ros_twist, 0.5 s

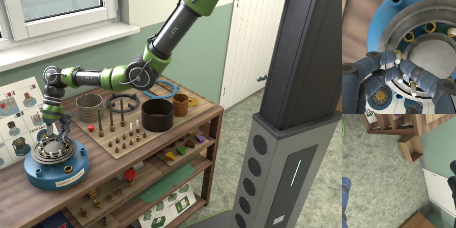R 212 -215 226, 55 3 -84, 84 5 55, 126, tips 0 -75 146, 12 74 147, -12 74 147. L 386 647 133, 0 -10 -100, -64 76 -8, 2, tips 0 10 145, 12 -13 146, -12 -6 144. Base. Camera -645 700 909, 73 -38 -57, -43 -90 3

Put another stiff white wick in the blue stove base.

right_twist: {linear: {x: 0.000, y: 0.000, z: 0.000}, angular: {x: 0.00, y: 0.00, z: 0.00}}
right_gripper: {position: 0.126}
right_thumb: {thumb_x: 0.000, thumb_y: 0.000, thumb_z: 0.000}
right_index: {index_x: 0.000, index_y: 0.000, index_z: 0.000}
right_middle: {middle_x: 0.000, middle_y: 0.000, middle_z: 0.000}
left_twist: {linear: {x: 0.002, y: -0.119, z: 0.057}, angular: {x: -0.02, y: 0.00, z: -0.30}}
left_gripper: {position: 0.016}
left_thumb: {thumb_x: 0.000, thumb_y: 0.010, thumb_z: 0.000}
left_index: {index_x: 0.000, index_y: -0.003, index_z: 0.000}
left_middle: {middle_x: 0.000, middle_y: -0.016, middle_z: 0.003}
cmd_vel: {linear: {x: 0.000, y: 0.000}, angular: {z: 0.000}}
